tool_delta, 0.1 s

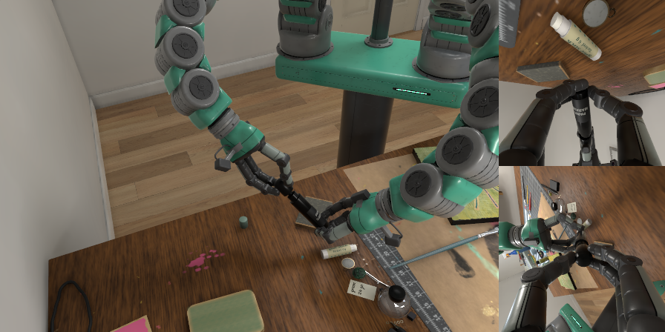R 22 557 584, 63 72 -28, -65 69 31, 14, tips 0 -16 144, 12 16 146, -12 15 146. L 104 644 542, -65 69 32, -52 -10 -85, 8, tips 0 15 144, 12 1 144, -12 -20 146. Camera 710, -5 66 75, 100 7 0

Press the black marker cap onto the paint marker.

R500500494500500500486t500528485i500476489m500479491 L500500500500500500492t500486494i500500501m500524489
